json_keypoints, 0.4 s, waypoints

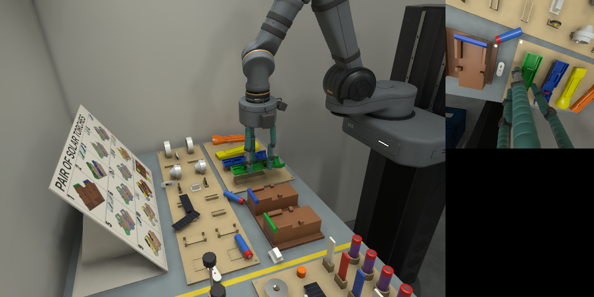R 468 -32 869, 1 0 -100, 86 -52 0, 54. Base. Camera 768 640 1324, -25 -84 -48, -95 31 -6
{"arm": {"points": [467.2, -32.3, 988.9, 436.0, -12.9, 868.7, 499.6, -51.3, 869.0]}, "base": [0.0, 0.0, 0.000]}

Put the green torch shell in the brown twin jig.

{"arm": {"points": [457.7, 106.6, 1015.7, 428.2, 124.2, 895.6, 488.3, 88.6, 895.9]}}
